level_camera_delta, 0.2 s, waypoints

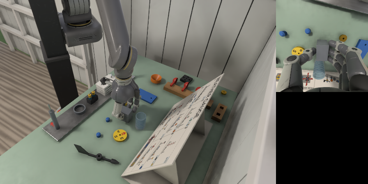R -32 616 546, 2 100 3, 46 -4 89, 36, tips 0 -30 175, 30 28 178, 0 29 178, -30 29 178. Base. Camera 665, 3 68 74, 100 -4 0

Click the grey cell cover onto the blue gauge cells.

R500500500500500500497t500500501i500497500m500497500r500498501 B500500500
